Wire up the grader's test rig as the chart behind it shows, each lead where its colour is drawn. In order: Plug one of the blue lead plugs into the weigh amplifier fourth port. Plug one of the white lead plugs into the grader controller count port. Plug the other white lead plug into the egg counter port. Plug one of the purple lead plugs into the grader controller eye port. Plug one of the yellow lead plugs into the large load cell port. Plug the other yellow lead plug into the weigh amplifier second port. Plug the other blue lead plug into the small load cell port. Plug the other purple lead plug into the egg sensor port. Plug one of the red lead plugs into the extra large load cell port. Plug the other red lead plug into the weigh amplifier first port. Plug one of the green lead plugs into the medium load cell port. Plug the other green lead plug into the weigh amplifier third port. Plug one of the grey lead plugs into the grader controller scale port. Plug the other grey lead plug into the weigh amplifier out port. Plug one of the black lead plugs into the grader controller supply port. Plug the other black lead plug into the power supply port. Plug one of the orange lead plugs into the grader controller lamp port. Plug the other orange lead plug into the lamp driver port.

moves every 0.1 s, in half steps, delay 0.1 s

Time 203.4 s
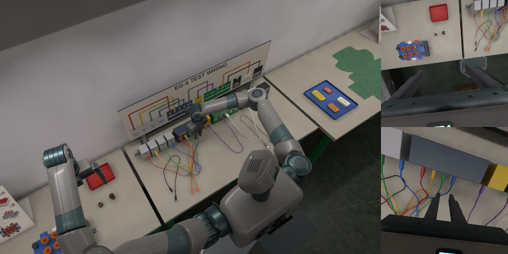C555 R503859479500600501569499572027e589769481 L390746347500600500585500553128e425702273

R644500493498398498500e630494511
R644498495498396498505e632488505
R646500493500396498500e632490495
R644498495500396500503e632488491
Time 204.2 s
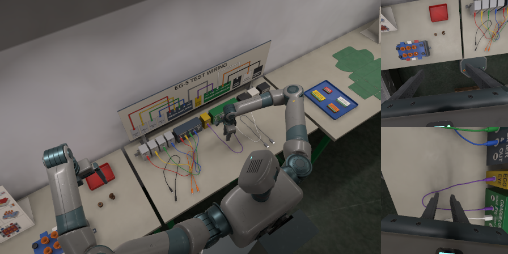C555 R550859477500600501460499592035e634766478 L390746347500600500585500553128e426703273

R642498493500396498500e633492451
R642500495500396498500e631492443
R642500495500396498500e630494435
R642500495500396498505e628500425
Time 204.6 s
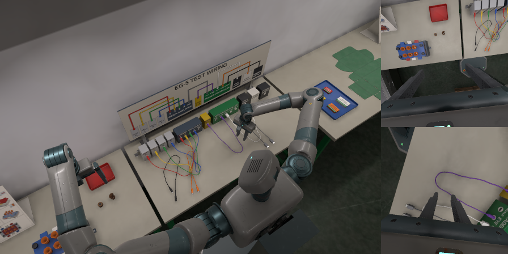C555 R573859477500600501416499554040e657765469 L390746347500600500585500553128e425703273

R642500495500396500500e628504417
R640502495500396500503e620506413
R626514495500396498500
R606528494500400498500
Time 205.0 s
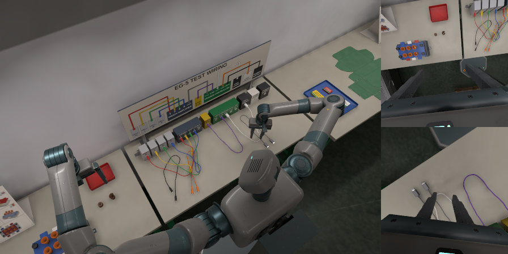C555 R596859476499600501400499498048e677766454 L390746347500600500585500553128e425703273

R572540496500414498500
R544544499500434498500
R520534498500458500500
hold
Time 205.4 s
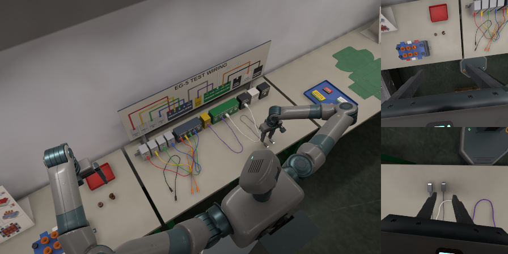C555 R608865475500600500412500453048e683768449 L390746347500600500585500553128e425703273

hold
hold
hold
hold
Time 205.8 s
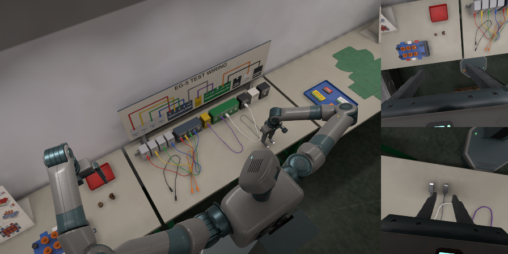C555 R608867475499600500415500448048e683768448 L390746347500600500585500553128e425703273

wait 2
R498498498
hold
R498498498
hold
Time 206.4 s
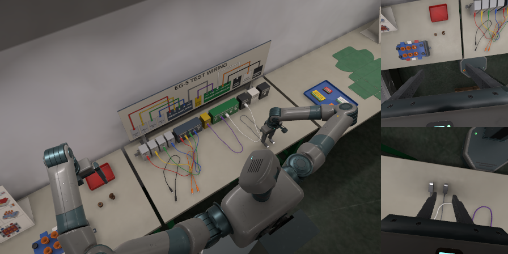C555 R608867475499600500415500448048e683768448 L390746347500600500585500553128e425703273

hold
R504518492500498500483
R506536488500498500475
R506550486
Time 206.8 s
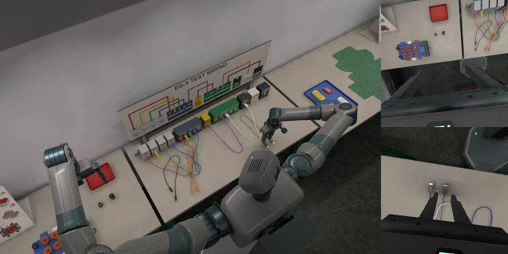C555 R608869475500600500415500448023e683769449 L390746347500600500585500553128e425703273

R506550488500498500500
R504542492
R504534494
R500520496
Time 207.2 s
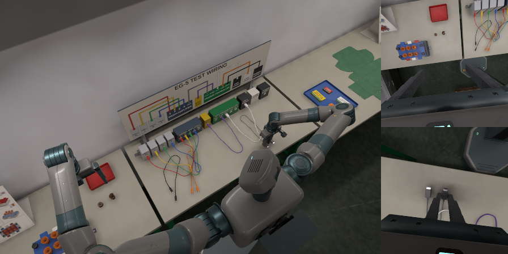C555 R609877473500600500415500447023e681770450 L390746347500600500585500553128e425703273

R500510498
hold
hold
hold
R502498498500500500477
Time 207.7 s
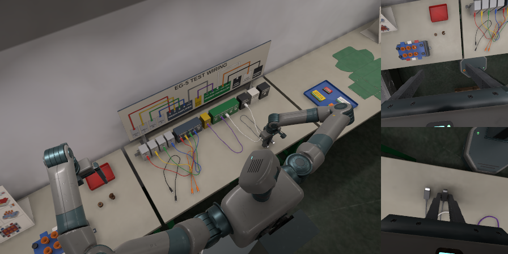C555 R609879473500600500415500447023e681771451 L390746347500600500585500553128e425703273

hold
hold
hold
R500484498500502500500
R500462498500506500500
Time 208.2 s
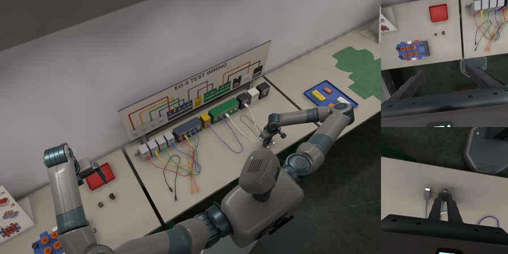C555 R609878473500600500415500447016e681771451 L390746347500600500585500553128e425703273

R502428500500518500500
R506396504500536500500
R516374514500550500500
R529368529500560500500
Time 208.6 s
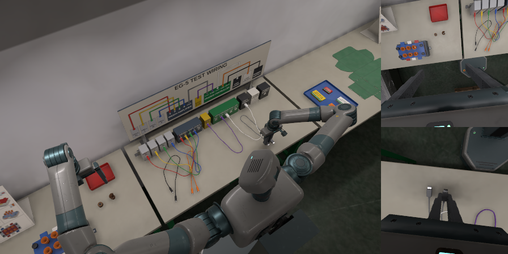C555 R609867474499600500409500458016e685768446 L390746347500600500585500553128e425703273

R543370543500562500500
R555374555500564498500
R557378561500564498500
R554378565500564498500
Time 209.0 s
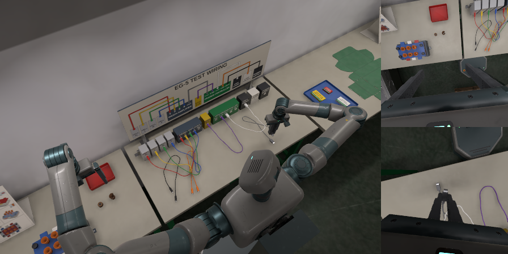C555 R616845481500600501400500492016e691766440 L390746347500600500585500553128e425703273

R546376567500564500500
R538374567500564500500
R528372567500564500500
R518370568500564498500e467468537
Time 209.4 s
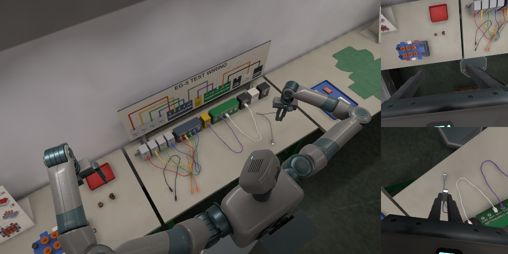C555 R624825492499600500404499528016e690764440 L390746347500600500585500553128e425703273

R494376566500572498500e453456551
R463388561500582498500e438448565
R425418544500588498500e428444568
R391456523500588498500
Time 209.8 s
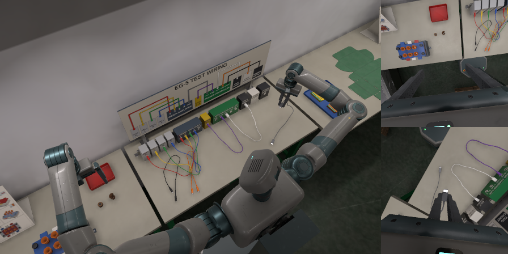C555 R622806503500600500424500565016e682757449 L390746347500600500585500553128e425703273

R372496503500582500500
R364526489502574500500
R366548483502568502500
R368560483500566502500
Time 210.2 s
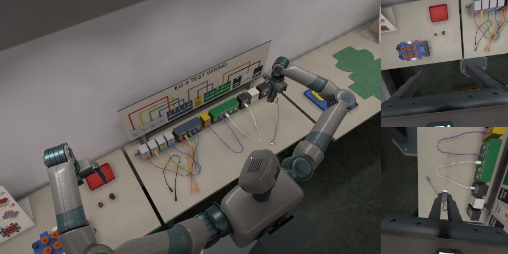C555 R601805505501600500461500592016e669751460 L390746347500600500585500553128e425703273

R372570487500566502500
R376580491500566502500e411500554
R382588497500566502500e407504552
R390594501500564502500
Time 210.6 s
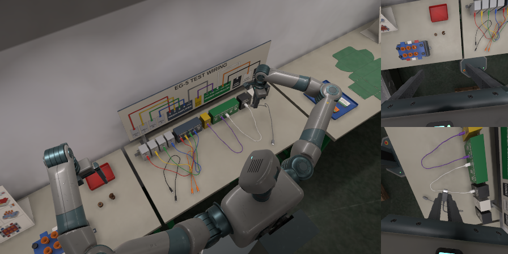C555 R580817503501600500497500600016e655751469 L390746347500600500585500553128e425703273

R396600506502564502500
R398604506502564502500
R400604508502564502500
R400604508500562502500e395542536
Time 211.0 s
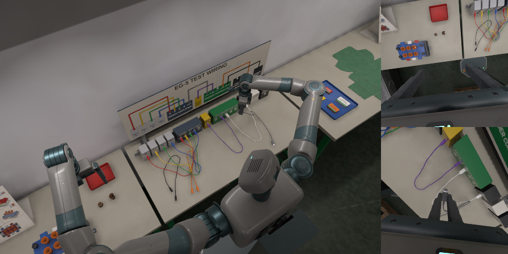C555 R562834504501600500533500594016e639756476 L390746347500600500585500553128e425703273

R402604510500562500500e389544531
R404606512502562500500e391548525
R412604516502560500500e396552520
R425600522502558502500e404556514
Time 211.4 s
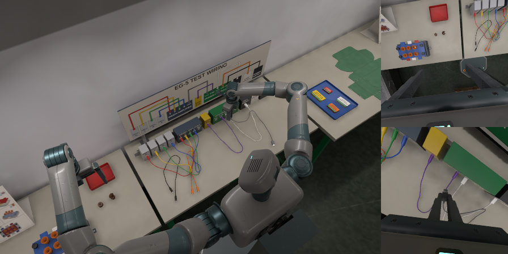C555 R546851506501600499564500577016e621763481 L390746347500600500585500553128e425703273

R441588527502550502500e418550508
R459574529502542502500
R477554523502530502500
R490530514
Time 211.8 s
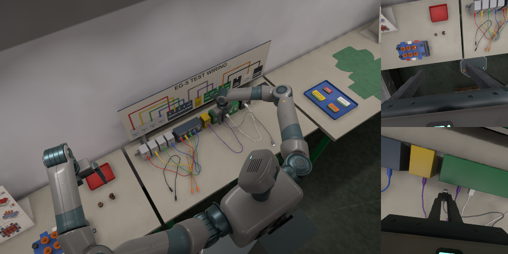C555 R536866511501600499583500556016e610771482 L390746347500600500585500553128e425703273

hold
hold
hold
hold
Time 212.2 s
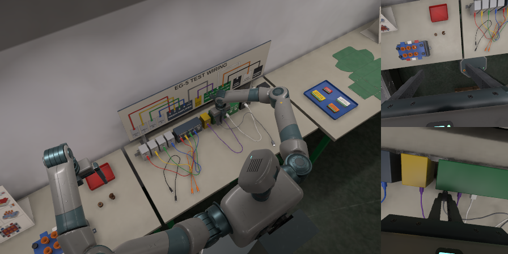C555 R535868512500600500585500552016e609772482 L390746347500600500585500553128e425703273

hold
hold
R504498500
R506498500
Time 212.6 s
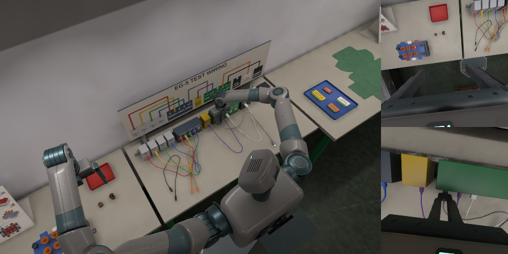C555 R535868512500600500585500552016e609772482 L390746347500600500585500553128e425703273

hold
hold
hold
R498498504
R494498510
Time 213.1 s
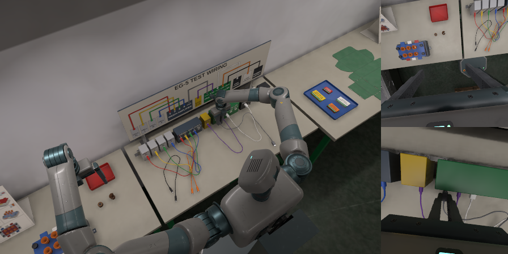C555 R535868512500600500585500552016e610772482 L390746347500600500585500553128e425703273

R490498514
R490500514
R492500514
R494498514
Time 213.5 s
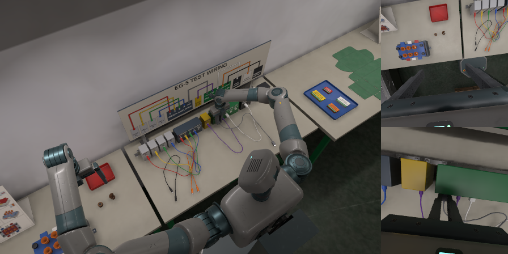C555 R533868514500600499585500552016e607773482 L390746347500600500585500553128e425703273

R494498516
R492498518
R490498520
R487498522
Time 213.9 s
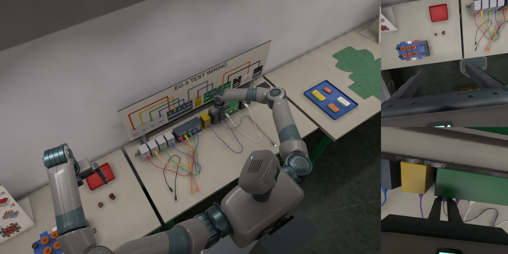C555 R533868515501600498585500552016e605773482 L390746346500600500585500553128e425703273

R490498518
hold
hold
hold
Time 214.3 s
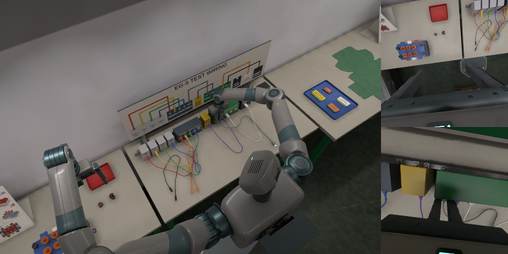C555 R533868516501600498586500552016e603774482 L390746346500600500585500553128e425702273

R498498506
R502498498
R504498496
hold
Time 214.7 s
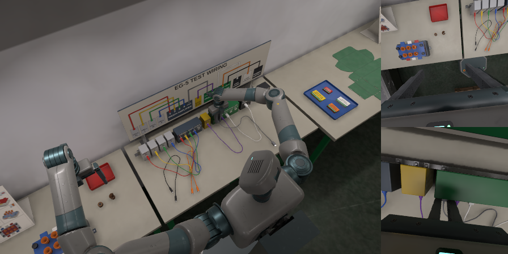C555 R533868516501600499586500552016e605773482 L390746347500600500585500553128e425702273

hold
hold
hold
hold
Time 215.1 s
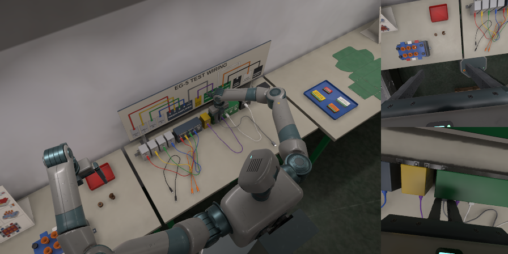C555 R533868516500600500585500552016e606773482 L390746347500600500585500553128e425703273

hold
R502498498500500500510
hold
hold
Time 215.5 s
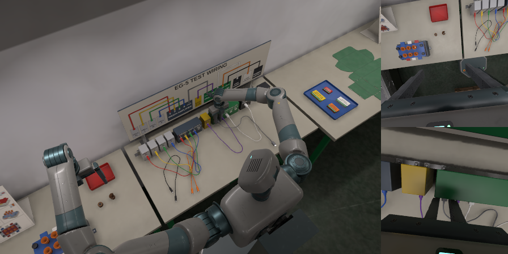C555 R533868516500600500585500552026e606773482 L390746347500600500585500553128e425703273

hold
hold
hold
R506478492
R512456482500498500500
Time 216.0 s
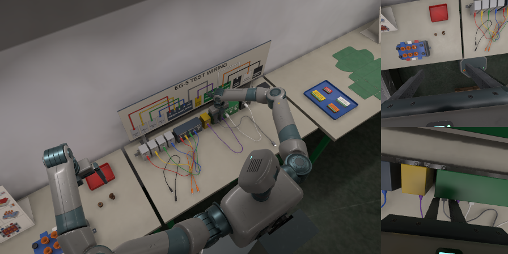C555 R533868516500600500586500552026e606773482 L390746347500600500585500553128e425703273

R535444459500490500500e548462501 Le500498506
R560450435500478500503e574458498
R588466428500450500500
R608480434500422500504
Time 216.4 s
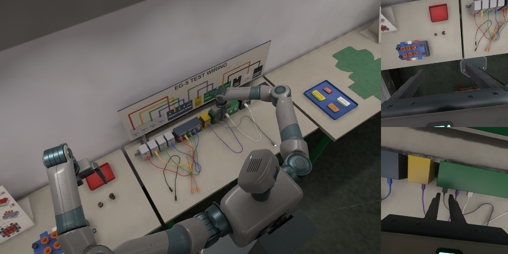C555 R538861509500600500581500558029e617766481 L390746347500600500585500553128e425703273

R619490447498400500500
R621496453498388500500
R619498457498386500500e609494467
R617500459498384498505e607492464
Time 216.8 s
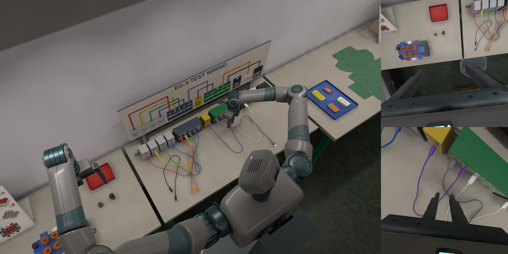C555 R557859500500600500539500592031e638765477 L390746347500600500585500553128e425703273

R617498459500384498500e607492458
R619500459500384498500e609500453
R619498459500386500500e609500445
R619500459498386498505
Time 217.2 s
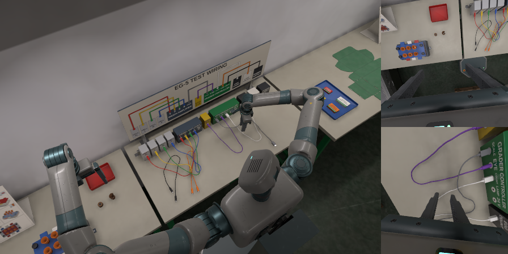C555 R576859493500600501474499597036e656765469 L390746347500600500585500553128e425703273

R617500459498384498500
R617498459500384498500
R617498459500384500500
R617498459500386500505
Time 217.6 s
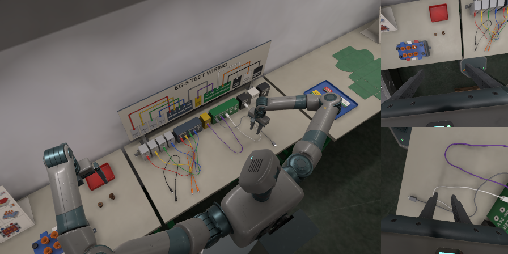C555 R595859487500600501421500561041e674766457 L390746347500600500585500553128e425702273

R613502461500386500500
R605508462500388498500
R589520468500392498500
R571530476500400498503
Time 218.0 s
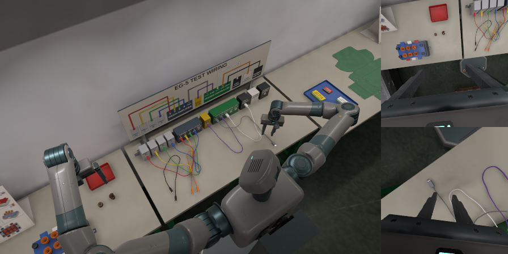C555 R613860481500600501400500501046e688768443 L390746347500600500585500553128e425702273

R546538483498416500500
R526540491500434500500
R512530494500458500500
hold
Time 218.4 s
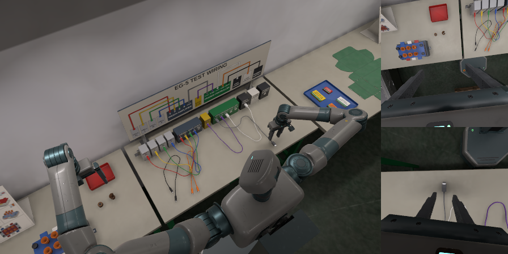C555 R621866478500600500410500456049e691769439 L390746347500600500585500553128e425702273

hold
hold
hold
hold
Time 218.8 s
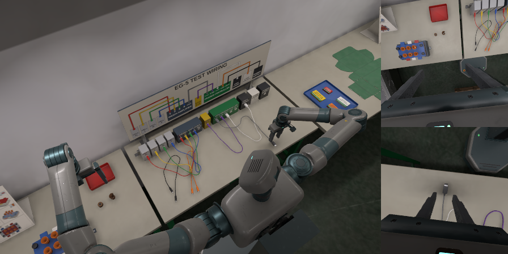C555 R621867478500600500413500451049e691769439 L390746347500600500585500553128e425702273

hold
hold
R498498498
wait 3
R504516492500500500482
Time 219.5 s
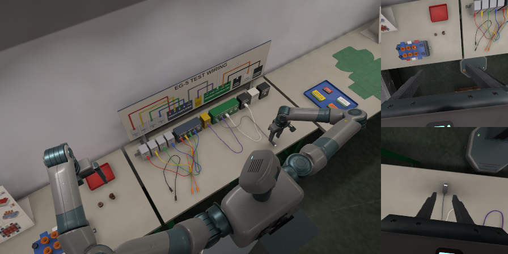C555 R621867478500600500413500451049e691769439 L390746347500600500585500553128e425702273

R506534486500500500474
R508548484
R506548488
R504542492
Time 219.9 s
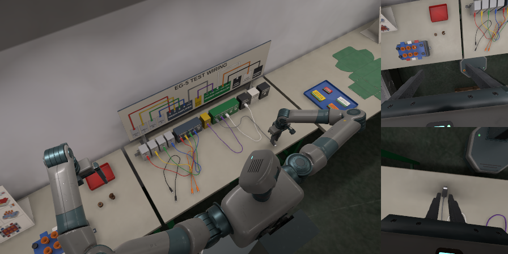C555 R622874476500600500413500451023e690770440 L390746347500600500585500553128e425702273

R502534496
R500520496
hold
R500502498
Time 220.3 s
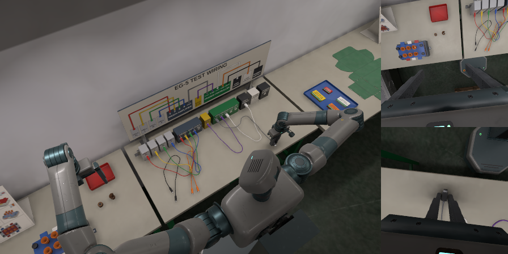C555 R622878476500600500413500451023e689770442 L390746347500600500585500553128e425702273

hold
hold
R502498498500500500477
hold
hold
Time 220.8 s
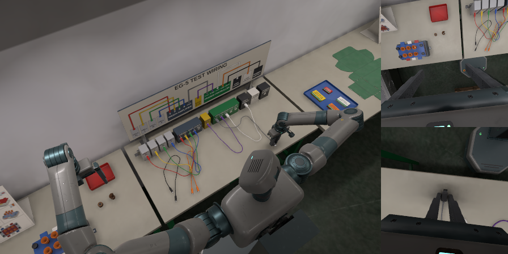C555 R622878476500600500413500451016e689770442 L390746347500600500585500553128e425702273

hold
R500484498500502500500
R500462500500506500500
R496430498500522500500
R488398492500546500500
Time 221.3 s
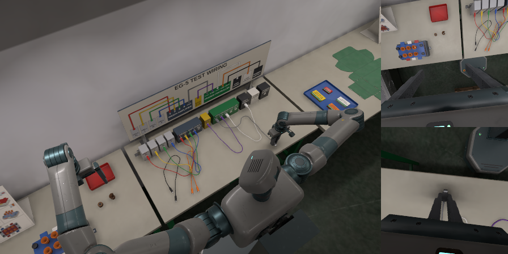C555 R622875476500600500412500453016e690770440 L390746347500600500585500553128e425702273

R466390479500568500500
R435402460500580500500
R405424446500582500500e459486551 Le500500504
R385444437498580500500
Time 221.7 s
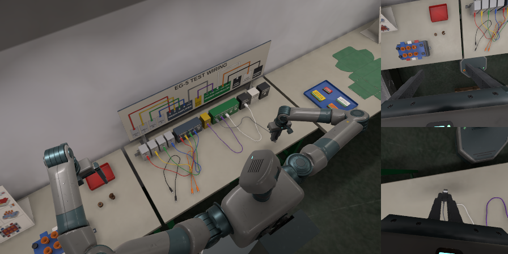C555 R615859472500600501401500488016e690768441 L390746347500600500585500553128e425702273

R376458433498582500500
R370466431498582500500
R370474433500580500500
R369480435500580500500
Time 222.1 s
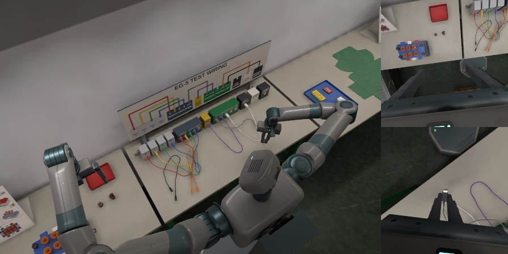C555 R595852462500600501405500532016e675765457 L390746347500600500585500553128e425702273

R367486437500580502500e350482601
R365492441498580502500 Le498500502
R363496447498580502500
R361500457498582502500e328500568
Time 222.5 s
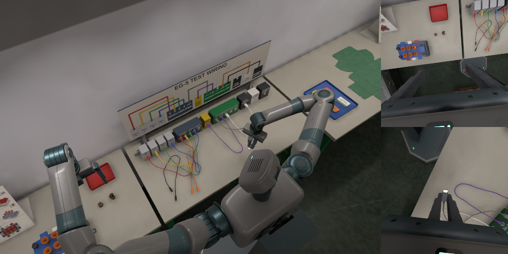C555 R573850452501600501429500570016e649763473 L390746347500600500585500553128e425702273

R359500475500584502500
R358502499500588502500
R361504525500588502500
R371508551500586502500
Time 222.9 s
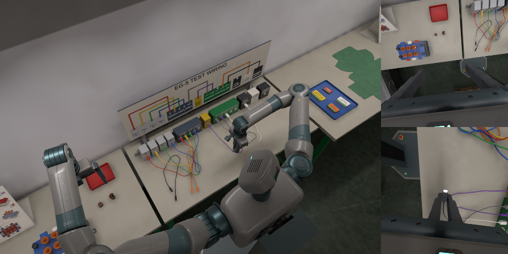C555 R549850449501600500470500595016e623763481 L390746347500600500585500553128e425703273

R378510571502582502500
R388512587502580502500e412512506
R396514598502580502500e418512502
R404518606502578502500e426514500
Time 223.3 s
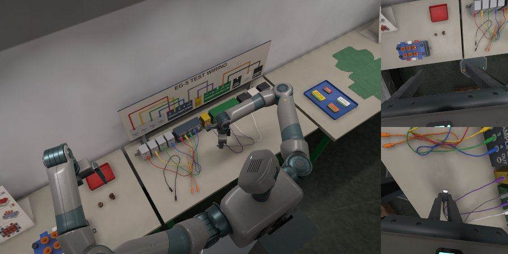C555 R529852461501600499516500599016e607765482 L390746347500600500585500553128e425703273

R411524612502578502500e428522498 Le498502508
R421530616502578502500e428528494
R431540612502576502500e430534492 Le498496506
R444552601502572500500
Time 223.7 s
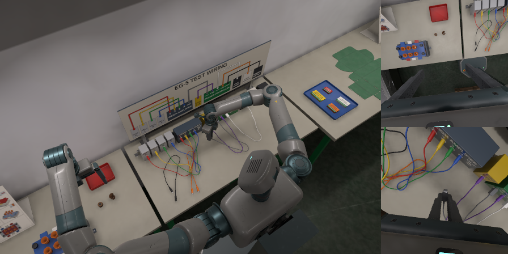C555 R514856479501600499557501582016e595769482 L390746347500600500585500553128e425702273

R456560583502564500500
R468556565504552500500
R481544544504536502500
R493528524504520502500
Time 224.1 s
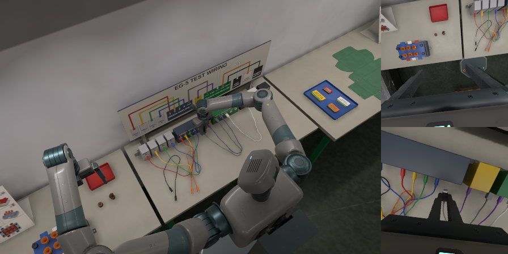C555 R505866492501600499582500557016e586776480 L390746347500600500585500553128e425703273

hold
hold
hold
hold
